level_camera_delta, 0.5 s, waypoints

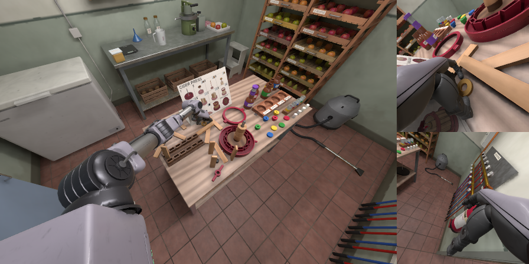R 427 287 -374, 0 100 0, 91 0 42, 96, tips 15 -12 123, 26 105 124, 5 106 125, -16 106 122, -40 102 103. L 43 791 650, 0 100 0, -97 0 -26, 29, tips 16 -16 108, 24 -76 110, 5 -44 74, -11 -40 67, -27 -37 60. Base. Head 65 54. Camera 789, 0 81 59, 100 0 0

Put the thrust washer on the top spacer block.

R500500500 L500500500500500500493t500495499i500506499m500500499r500500499l500500499
